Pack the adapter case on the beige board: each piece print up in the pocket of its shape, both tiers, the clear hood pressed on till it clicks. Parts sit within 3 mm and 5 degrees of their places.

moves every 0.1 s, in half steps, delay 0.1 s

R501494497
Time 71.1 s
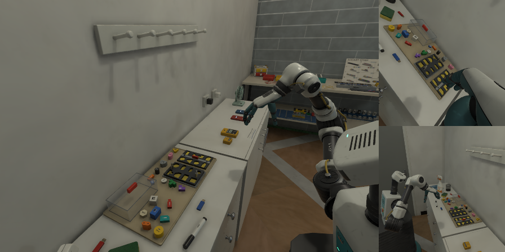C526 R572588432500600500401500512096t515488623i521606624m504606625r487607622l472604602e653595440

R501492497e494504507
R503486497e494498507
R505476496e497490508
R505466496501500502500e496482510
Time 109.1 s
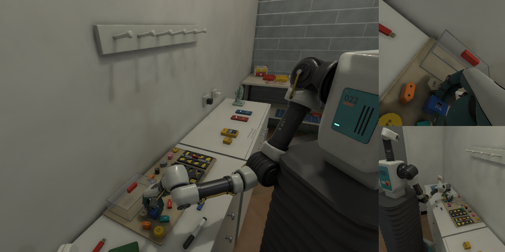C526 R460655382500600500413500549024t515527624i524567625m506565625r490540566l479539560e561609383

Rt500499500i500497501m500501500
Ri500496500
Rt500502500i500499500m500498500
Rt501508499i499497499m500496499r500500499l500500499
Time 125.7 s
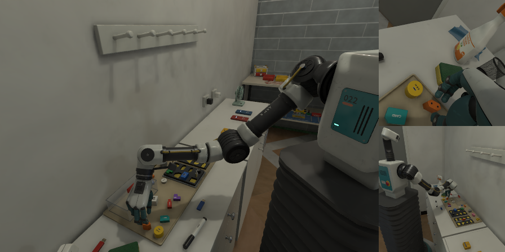C526 R454649369501600500480500402025t515527624i524567626m507567625r490540566l479539559e534592396

R504498500
hold
hold
hold
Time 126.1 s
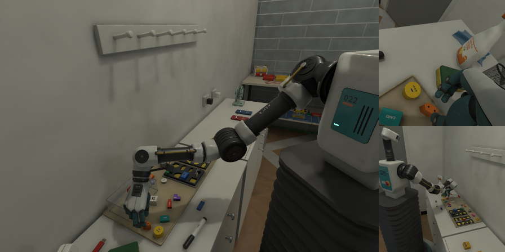C526 R453649368500600500485500401025t515527624i524567626m507567625r490540566l479539559e532590395

hold
R506496498
hold
hold
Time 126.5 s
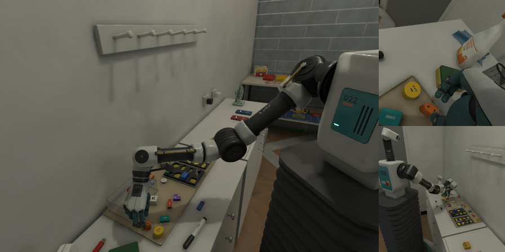C526 R453649368500600500485500401025t515527624i524567626m507567625r490540566l479539559e533590395

hold
R503512501
R503528501
R504530498
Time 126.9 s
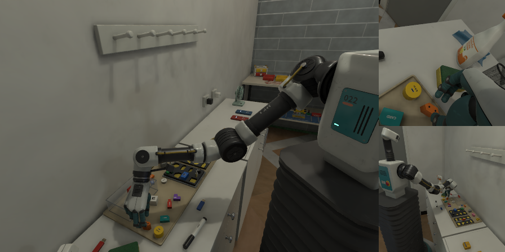C526 R454650368500600500485500401025t515527624i524567626m507567625r490540566l479539559e533590395

R504520498
R502508499
hold
hold
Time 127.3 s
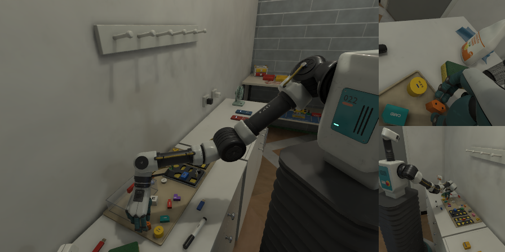C526 R454656368500600500485500401025t515527624i524567626m507567625r490540566l479539559e532589394

R504496498
hold
Rt500505500i500494500m500495500
hold
Ri500494500m500495500
Rt500504500i500494500m500494500
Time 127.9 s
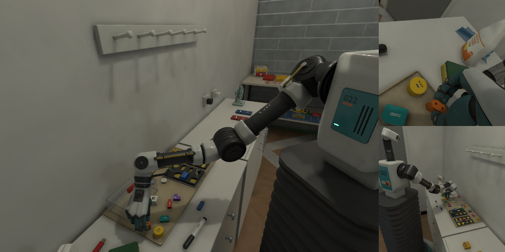C526 R454655368500600500485500401018t515530624i524563626m507563626r490540566l479539559e532589394

Rt500504500i500494500
Rt500501499i499498499m500499499
Rt501507498i499497498m499498498r500500499
Rt501513496i499495498m499495497r500500497l500500497
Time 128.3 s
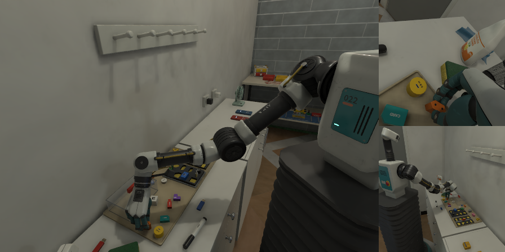C526 R454655368500600500485500401013t515531625i524559626m507560626r490540566l479539559e532589394

Rt502515496i499493498m500494498
Rr500500497
R507488508500508500500i498492497m500493497r500500497l501501498
R517474526500520500500r500500497l501501498
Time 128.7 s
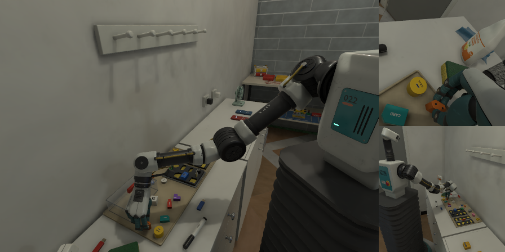C526 R454655368500600500485500401011t515533624i524559626m507560625r490540563l479540556e532589394

R526466543500530500500r500500497l501501498
R537470565500544500500r500500497l500500498
R545480579500556500500
R551486589500562500500r500501497l500500498
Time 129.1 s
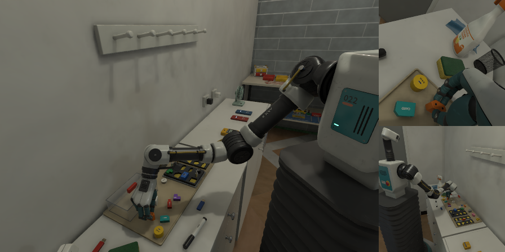C526 R458650377500600500464500407011t515533624i524559625m507559625r490540560l479541554e544600404

R552486591501566502500
R552486591501566502500
R551486589498566501500r499501499l500501499
R552486591498566501500
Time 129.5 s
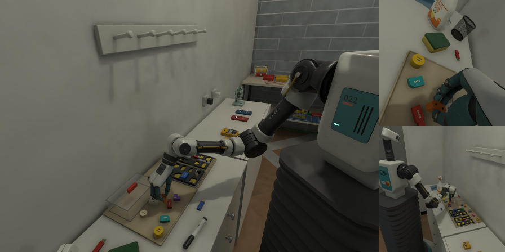C526 R469648396499600500426500432011t515533624i524559625m507559625r490541557l479541552e564606423

R552486591500566500500
R552486591500566500500r500502499
R550486590500566500500
R550486590500566500500
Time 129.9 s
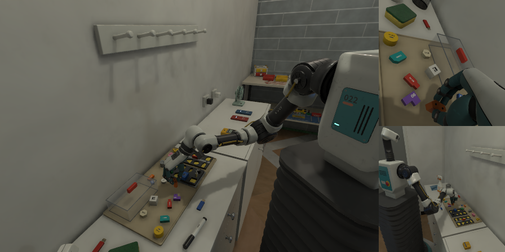C526 R480645415499600500404499474011t515533624i524559625m507559625r490542556l478542551e581601442

R549488588500566500500
R549488588500566500500
R548490586500566500500
R537514569500552500500
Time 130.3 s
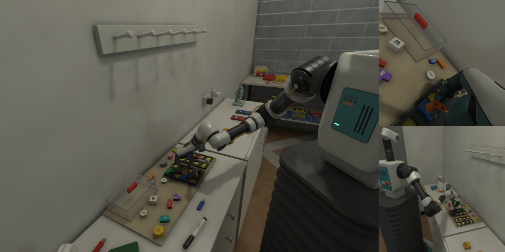C526 R490643435498600500402498520011t515533624i524559625m507559625r490543556l478542551e590587459

R523542547500536500500
R513540523500520500500
R504518505
hold
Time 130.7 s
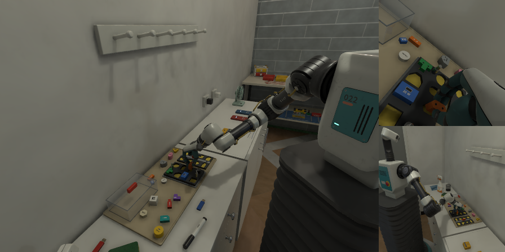C526 R496649446498600500412498547011t515533624i524559625m507559625r490543556l478542551e594585461

R499498498
hold
R499500498499498498500
R497504497
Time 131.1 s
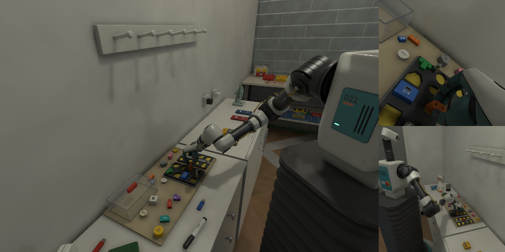C526 R496649446498600501412498547011t515533624i524559625m507559625r490543556l478542551e594586461

R497508497497498497500t501514496i499493498
R498512496
R499514498500498500500
R499514498
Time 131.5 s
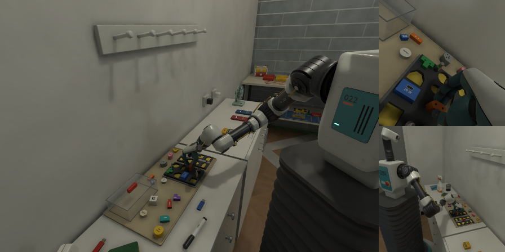C526 R496651446500600499411500546011t515533624i524559626m507559625r490543556l478542551e594587460

R499510498
hold
hold
hold
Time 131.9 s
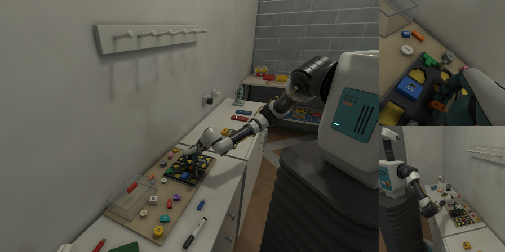C526 R496654446499600499411500545011t515533624i524559626m507559625r490543556l478542551e595589458

hold
hold
hold
R497498499
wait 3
Rt501508498i499496499m499497499
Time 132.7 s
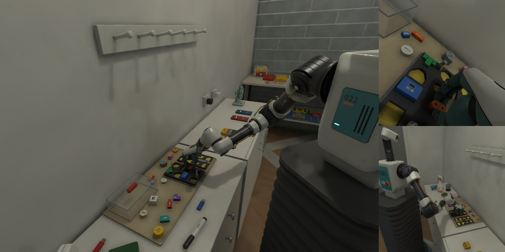C526 R496654446499600499411500545011t515533624i524559626m507559625r490543556l478542551e595590458

Rt500501500i500499500m500499500
Rt500498500i500502500m500502500
Rt500496500i500504500m500504500
hold
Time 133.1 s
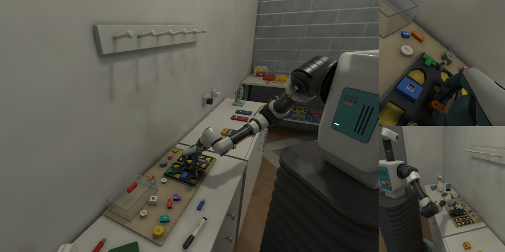C526 R496654446499600499411500545015t515531625i524560626m507561625r490543556l478542551e595589458

Rm500502500
Rt500501500i500502500m500501500r500498504l500500503
Rt500501500l500499503
R497482499500502500500r500498507l501498506
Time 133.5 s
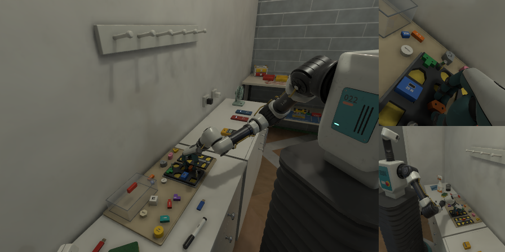C526 R496654446499600499411500545020t515529625i524564626m506564625r490542558l478541553e595590458

R494450502500508500500r500500504l500499503
R486438512499520503500r500500504l500500503
R471460529497540508500l500500502
R462486544496556510500r500500502
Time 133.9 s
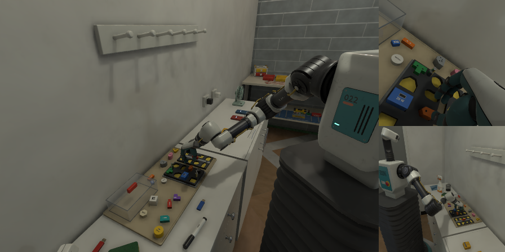C526 R494646448497600499416499554020t515529624i524565626m506564625r490541564l478540557e591583463

R459502547496560510500r500500502
R456506546496560510500l501500501
R456508546496562510500r500499501
R456508546496562512500l500499501
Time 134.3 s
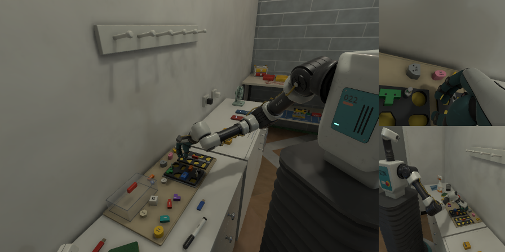C526 R484646458489599497447496585020t515529624i524565626m506564625r490541566l479540559e585591455

R459508547498562512500
R459506547497562510500
R458506545496560510500
R458506545496560512500l501500500
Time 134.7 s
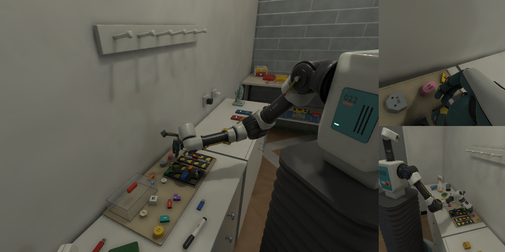C526 R475648469481598501489497599020t515529624i524565626m506564625r490540566l478539560e571598443

R460506544496560512500
R469504534497548510500
R485500517500524504500
hold
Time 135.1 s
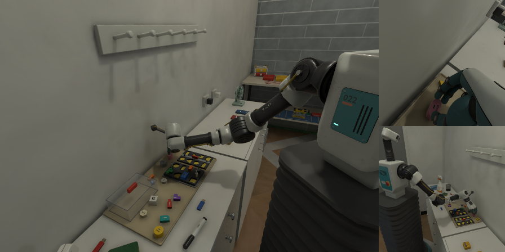C526 R467650477475597506526501596020t515529624i524565626m506564625r490540566l479539560e553597433

hold
hold
hold
R502496499
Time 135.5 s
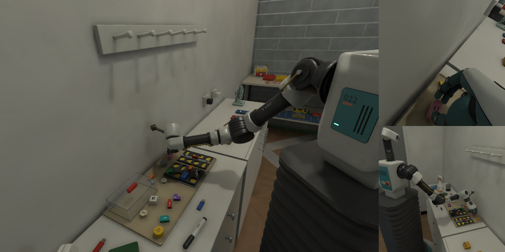C526 R467650478475597507527500596020t515529624i524565626m506564625r490540566l479539560e552596432

R504494498
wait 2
R502496499
hold
Rt500496500i500504500m500504500
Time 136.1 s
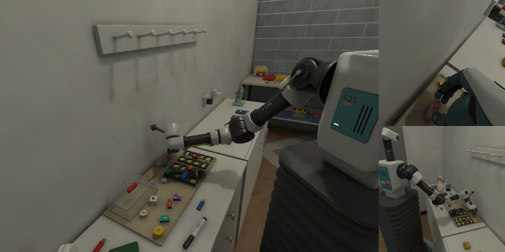C526 R468650478475597507527500596020t515529624i524565626m506564625r490540566l479539560e552596433

R501498497t500485500i500514500m500515500
R501500497
R503500497
R504500498
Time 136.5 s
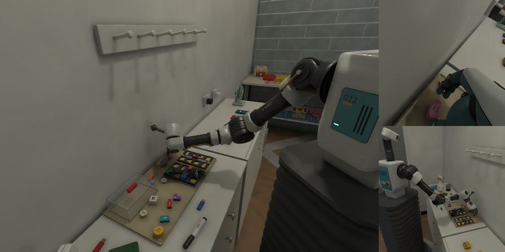C526 R467650478475597507527500596046t515516625i524577626m506578626r490540566l479539560e552596432

R502502499
R502502499
R502500499
R504500498
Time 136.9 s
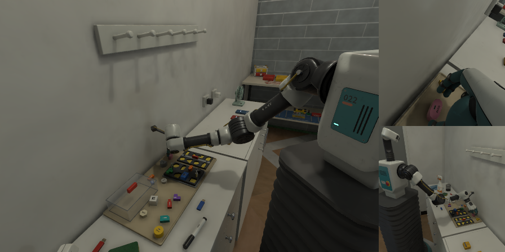C526 R468651478475597507527500596049t515514624i524578626m506579626r490540566l479539560e552596432

R502502499500502500500
R502502499
R501500497
R504502498
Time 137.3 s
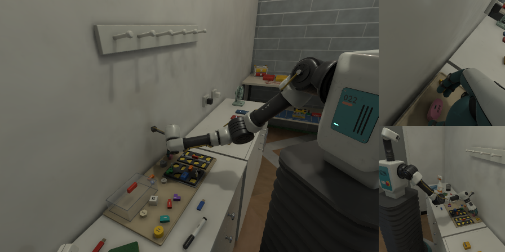C526 R468653478475597507528500596049t515514624i524578626m506579626r490540566l479539560e552596431

R504508498
R504514498
R501514497
R501508497
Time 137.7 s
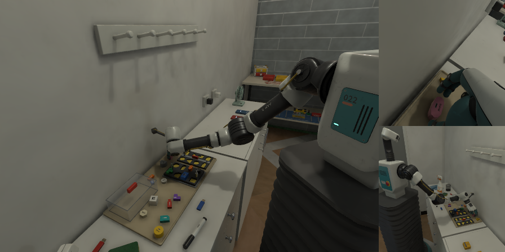C526 R468655478475597507528500596049t515514624i524578626m506579626r490540566l479539560e551597430

R501502497
hold
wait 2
Rt500506500i500494500m500495500
hold
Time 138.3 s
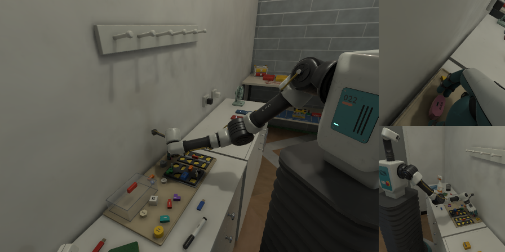C526 R468657478475597507528500596049t515514624i524578626m506579626r490540566l479539560e551597430

Rt500506500i500493500m500495500
Rt500505500i500493500m500495500
Rt500501500i500492500m500495500
Rt500499500i499498499m500494500
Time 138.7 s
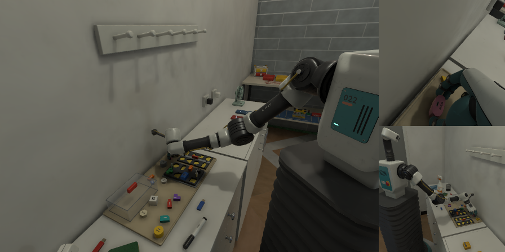C526 R468657478475597507528500596037t515520625i524571626m506573626r490540566l479539560e551597430

Rt501504499i499495498m500499499
Rt501512498i499494498m500499499r500500498l500500499
Rt502517497i499492499m500497499r500500497l500500497
Rm500495499r500500497l501500497
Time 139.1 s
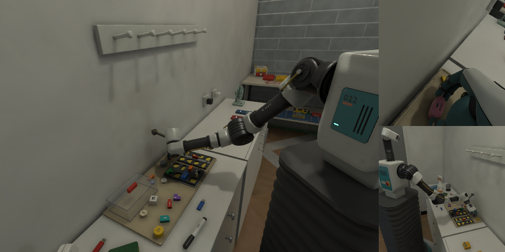C526 R468657478475597507528500596035t515519624i524569625m506570625r490540566l479539559e551597430

R507486491i499491498m500495498r500500497
R516466476500504500500r500500497l501501497
R530456457502510499500t501514497r500500497
R545466436502514499500t501513498r500500497l500500498
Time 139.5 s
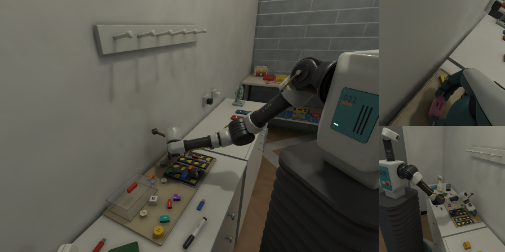C526 R469654476475597507529500596034t515521624i524569626m507570625r490540562l479539556e553598431

R556482419502518499500t501514497r500501497l500500498
R560488413502520499500t502516497i499490498m499495499l500500498
R555494417499518498500r500501498l500501498
R550504428499516498500
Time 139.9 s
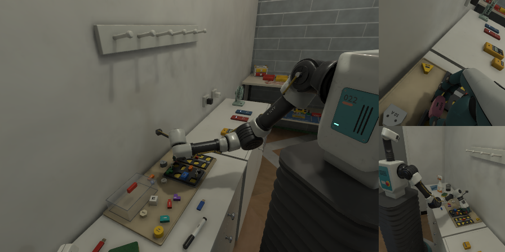C526 R479649461476596512540499592034t514521624i524569626m506570625r490540558l479540553e561603428

R536510446499512498500m500494498r499501499l500501499
R519506473
R505500491500502500500t501511498i498492498m500497499r500501499l500501499
Rr500501499
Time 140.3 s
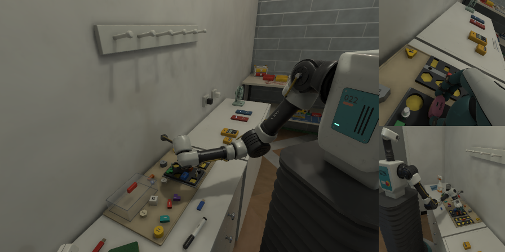C526 R487651450478597513547499588034t514521624i525569626m506570625r490541557l478541551e566607422

hold
Rr500501499
hold
R499496498
hold
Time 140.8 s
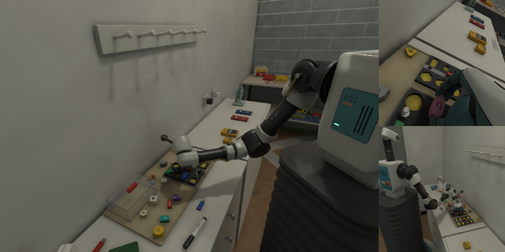C526 R487651450478597513548499588034t514521624i524569626m506570625r490543556l478542551e566607422

R499496498
hold
hold
R502498499495502498500
R500500500489504494500
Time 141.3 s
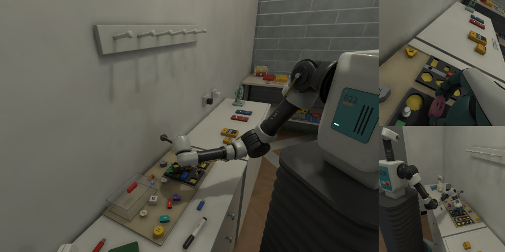C526 R486651450478597513548499588034t514521624i524569626m506570625r490543556l478542551e565607422

R500500500
R500504500
R502508499
R501510497
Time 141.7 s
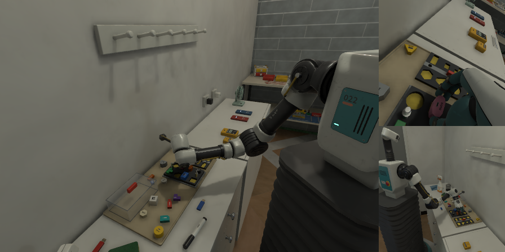C526 R486652451481598509549502587034t514521624i524569626m506570625r490543556l478542551e564606423

R501512497
R501512497
R501506497
hold
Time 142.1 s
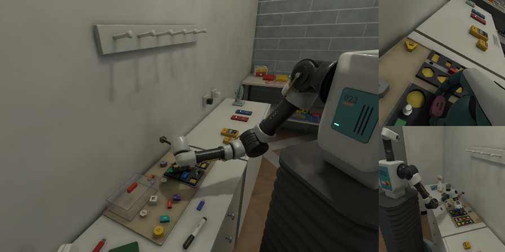C526 R486655451481598509549501587034t514521624i524570626m506570625r490543556l478542551e564607422

hold
R502498499t501506499i499496499m500498499
Rt500501500i500499500m500499500
Rt500498500i500502500m500502500
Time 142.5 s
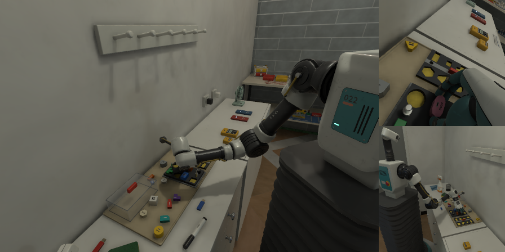C526 R486655451481598509549502587035t514520624i524570626m506570625r490543556l478542551e564607422

Rt500496500i500504500m500505500
Rt500496500i500505500m500505500
hold
Rt500499500m500503501
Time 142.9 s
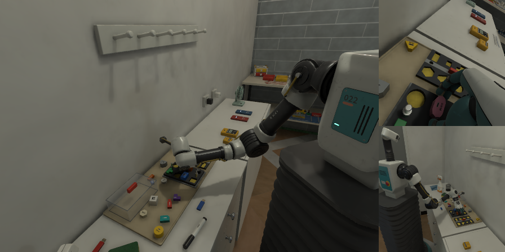C526 R486655451481598509549502587043t514516625i524574626m506574625r490543556l478542551e564607422

Rt500501500i500502500r500499502l500499501
R500478496500496500500t501502500r500498506l500498505
R499448492501490502500r500499504l500499504
R494438485501474502500i499500500r500498504l501499506
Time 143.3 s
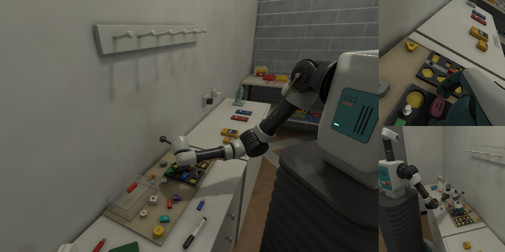C526 R486652450481598508547502588045t514517625i524577626m506576625r490541559l478540554e564607422

R488458477502454499500m501500500r500499505
R483478470501442497500i500499499l501499504
R482490466502438495500r500501503l500500502
R482492466503438497500r500500502l500500501
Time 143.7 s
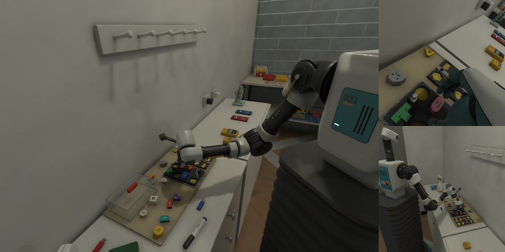C526 R483645445480598502516501599044t515517625i524576625m507576625r490540565l479539559e569607425

R482492466503438497500
R482492466506436498500
R482492466506436500500
R482494466508438499500
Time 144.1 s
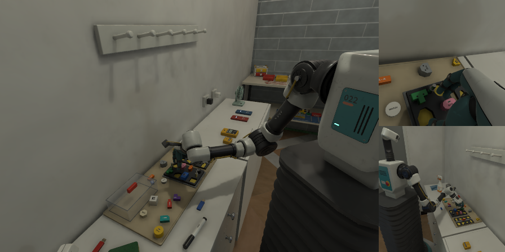C526 R479644438483598497470497595044t515517625i524576625m507576625r490540566l479539559e574608426

R482494466509438501500
R482492466509438501500
R484492466512438502500
R484492466512438502500
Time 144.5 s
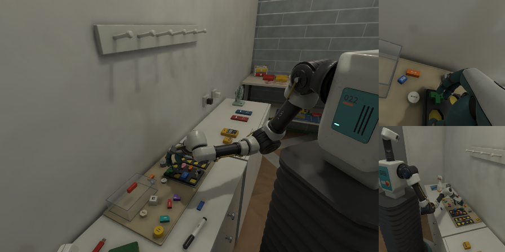C526 R476643432485599496432492573044t515517625i524576625m507576625r490540566l479539559e579608429

R483494464512438502500
R481492464512438502500
R481494464512438504500
R482494466512438504500
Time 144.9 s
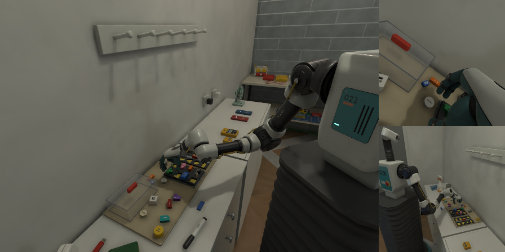C526 R472642425485599498407486535044t515517625i524576625m507576625r490540566l479539559e581607433

R484492466513438505500
R484492466513438505500
R484492466512438504500
R482492466512438504500
